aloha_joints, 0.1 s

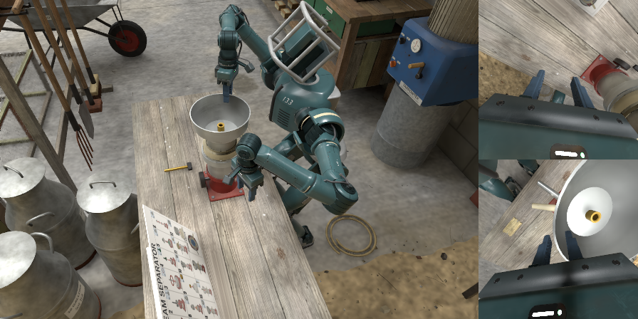R joints 138 14 -94 89 -45 91 107, 348 25 1115, 6 13 -99, 50 86 14, 28. L joints 119 75 -93 109 -74 111 -123, 370 371 990, 1 0 -100, 34 -94 1, 52. Torso joints 260. Base. Camera 563 994 1854, -18 -65 -74, -97 25 1
[2.085, 1.313, -1.618, 1.910, -1.288, 1.936, -2.152, 0.47, 2.411, 0.245, -1.639, 1.548, -0.785, 1.586, 1.865, 0.25, 0.260, 0.000, 0.000, 0.000]

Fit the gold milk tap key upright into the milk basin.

[2.085, 1.312, -1.618, 1.910, -1.287, 1.936, -2.151, 0.48, 2.422, 0.242, -1.630, 1.413, -0.780, 1.690, 1.780, 0.40, 0.260, 0.000, 0.000, 0.000]
